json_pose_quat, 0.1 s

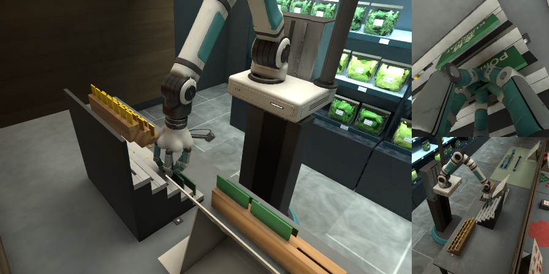R 576 68 113, 11 -2 -99, 99 -2 11, 14, tips 0 -11 145, 10 -3 147, 9 14 147, -8 15 147, -9 -2 149. Base. Camera 925 573 627, -58 -61 -55, -74 68 3
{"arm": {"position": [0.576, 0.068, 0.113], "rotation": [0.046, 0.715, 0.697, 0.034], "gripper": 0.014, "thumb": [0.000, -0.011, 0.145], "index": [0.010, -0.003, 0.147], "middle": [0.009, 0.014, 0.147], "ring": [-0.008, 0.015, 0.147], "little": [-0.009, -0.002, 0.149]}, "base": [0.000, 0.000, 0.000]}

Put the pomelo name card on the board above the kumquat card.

{"arm": {"position": [0.576, 0.069, 0.113], "rotation": [0.047, 0.715, 0.697, 0.035], "gripper": 0.000, "thumb": [0.000, -0.009, 0.144], "index": [0.006, 0.001, 0.144], "middle": [0.007, 0.009, 0.144], "ring": [-0.006, 0.009, 0.145], "little": [-0.004, 0.003, 0.146]}}
